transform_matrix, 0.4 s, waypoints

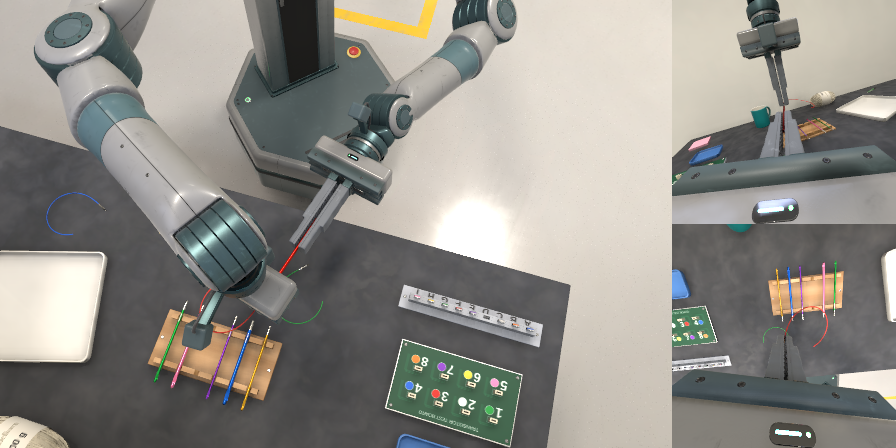R 750 -443 1023, 0 0 -100, -86 -50 0, 2. L 695 -347 1014, 50 -87 0, -87 -50 -7, 4. Camera 947 -422 1775, -31 17 -94, 48 88 0
right matrix: 0.502 -0.865 -0.001 0.750 -0.865 -0.502 0.001 -0.443 -0.001 0.000 -1.000 1.023; gripper: 0.002
left matrix: -0.061 -0.865 0.498 0.695 -0.035 -0.497 -0.867 -0.347 0.998 -0.070 0.000 1.014; gripper: 0.004

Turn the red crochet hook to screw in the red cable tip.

right matrix: 0.502 -0.865 -0.001 0.750 -0.865 -0.502 -0.001 -0.443 0.001 0.001 -1.000 1.023; gripper: 0.000
left matrix: 0.088 -0.860 0.503 0.695 0.052 -0.501 -0.864 -0.346 0.995 0.102 0.001 1.014; gripper: 0.019
